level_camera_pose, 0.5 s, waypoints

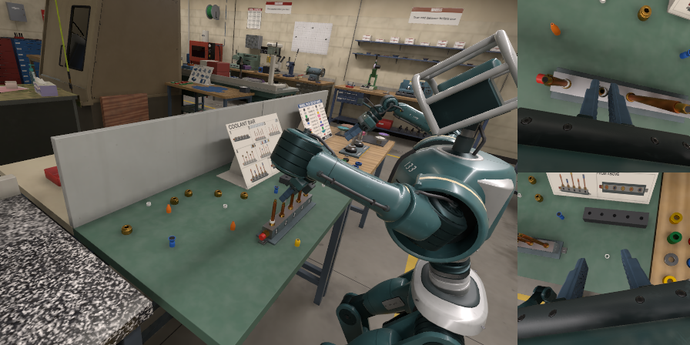R 437 322 1188, -60 79 15, 22 -1 97, 50. L 138 462 828, -43 86 28, 55 1 84, 15. Base. Camera 586, 4 42 91, 99 -10 0
R609580547440579515522499597050 L535615457457586528555501584015 B500500500

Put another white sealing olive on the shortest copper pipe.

R609581547 L534619457457586528554500584000
